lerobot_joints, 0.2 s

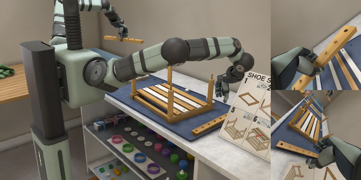R joints 148 58 18 71 51 -63 -134, 466 -451 174, 1 1 -100, 43 90 1, 42, tips 13 12 104, 18 67 105, 3 66 105, -11 67 102. L joints 163 33 17 96 47 -18 -22, 542 357 278, 1 -1 -100, -95 -33 -1, 25, tips 12 -19 104, 17 -57 105, 4 -57 105, -10 -56 103. Torso joints 676. Base. Camera -428 -1072 634, 55 75 -38, 80 -60 -2
{"right_j1.pos": 148.3, "right_j2.pos": 58.1, "right_j3.pos": 18.1, "right_j4.pos": 70.8, "right_j5.pos": 51.5, "right_j6.pos": -63.2, "right_j7.pos": -134.1, "right_grip.pos": 52, "right_thumb_x.pos": 12.9, "right_thumb_y.pos": 12.3, "right_thumb_z.pos": 104.2, "right_index_x.pos": 17.6, "right_index_y.pos": 66.6, "right_index_z.pos": 105.5, "right_middle_x.pos": 3.1, "right_middle_y.pos": 66.4, "right_middle_z.pos": 105.3, "right_ring_x.pos": -10.8, "right_ring_y.pos": 67.0, "right_ring_z.pos": 102.2, "left_j1.pos": 162.6, "left_j2.pos": 33.1, "left_j3.pos": 17.5, "left_j4.pos": 96.2, "left_j5.pos": 46.7, "left_j6.pos": -18.4, "left_j7.pos": -22.3, "left_grip.pos": 31, "left_thumb_x.pos": 12.0, "left_thumb_y.pos": -19.4, "left_thumb_z.pos": 104.5, "left_index_x.pos": 17.4, "left_index_y.pos": -57.0, "left_index_z.pos": 105.2, "left_middle_x.pos": 3.9, "left_middle_y.pos": -56.8, "left_middle_z.pos": 105.2, "left_ring_x.pos": -10.2, "left_ring_y.pos": -56.5, "left_ring_z.pos": 102.5, "t1.pos": 676.3, "forward.pos": 0.0, "left.pos": 0.0, "turn_left.pos": 0.0}

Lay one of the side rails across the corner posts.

{"right_j1.pos": 148.4, "right_j2.pos": 58.1, "right_j3.pos": 18.1, "right_j4.pos": 70.8, "right_j5.pos": 51.5, "right_j6.pos": -63.2, "right_j7.pos": -134.1, "right_grip.pos": 52, "right_thumb_x.pos": 13.0, "right_thumb_y.pos": 12.1, "right_thumb_z.pos": 104.2, "right_index_x.pos": 18.1, "right_index_y.pos": 66.8, "right_index_z.pos": 105.4, "right_middle_x.pos": 3.2, "right_middle_y.pos": 66.4, "right_middle_z.pos": 105.3, "right_ring_x.pos": -10.8, "right_ring_y.pos": 67.2, "right_ring_z.pos": 102.2, "left_j1.pos": 164.1, "left_j2.pos": 34.7, "left_j3.pos": 18.3, "left_j4.pos": 97.0, "left_j5.pos": 43.0, "left_j6.pos": -20.9, "left_j7.pos": -28.6, "left_grip.pos": 12, "left_thumb_x.pos": 11.1, "left_thumb_y.pos": -38.8, "left_thumb_z.pos": 98.5, "left_index_x.pos": 17.7, "left_index_y.pos": -47.4, "left_index_z.pos": 102.8, "left_middle_x.pos": 4.1, "left_middle_y.pos": -50.1, "left_middle_z.pos": 103.2, "left_ring_x.pos": -10.4, "left_ring_y.pos": -53.5, "left_ring_z.pos": 101.9, "t1.pos": 676.3, "forward.pos": 0.0, "left.pos": 0.0, "turn_left.pos": 0.0}
